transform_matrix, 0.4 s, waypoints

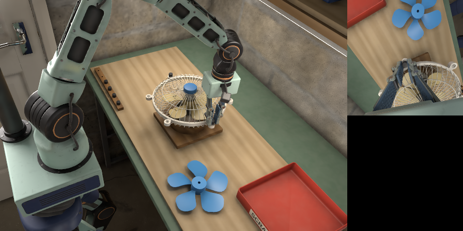R 497 -46 179, 0 1 -100, -98 17 1, 14. Base. Camera 6 -619 913, 36 61 -70, 88 -47 5
matrix: -0.174 -0.985 -0.003 0.497 -0.985 0.174 0.014 -0.046 -0.013 0.006 -1.000 0.179; gripper: 0.014
base: 0.000 0.000 0.000

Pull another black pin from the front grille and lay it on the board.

matrix: 0.003 -1.000 -0.001 0.497 -1.000 -0.003 0.002 -0.049 -0.002 0.001 -1.000 0.185; gripper: 0.000
